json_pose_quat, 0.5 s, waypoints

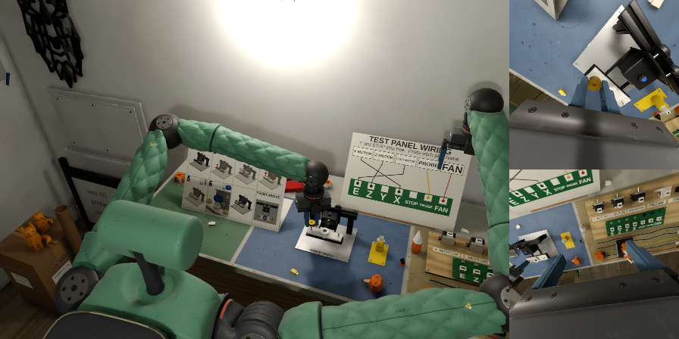R 638 -717 364, 0 0 -100, -12 -99 0, 110. L 572 -294 115, 0 0 -100, 39 -92 0, 23. Base. Camera -412 -417 1078, 76 25 -60, 27 -96 -5
{"right": {"position": [0.638, -0.717, 0.364], "rotation": [0.001, -0.998, 0.060, 0.001], "gripper": 0.110}, "left": {"position": [0.572, -0.294, 0.115], "rotation": [0.001, -0.980, -0.200, 0.001], "gripper": 0.023}, "base": [0.000, 0.000, 0.000]}

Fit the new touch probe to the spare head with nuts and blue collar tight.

{"right": {"position": [0.637, -0.716, 0.365]}, "left": {"position": [0.570, -0.295, 0.107], "rotation": [0.002, -0.979, -0.204, -0.002], "gripper": 0.013}}
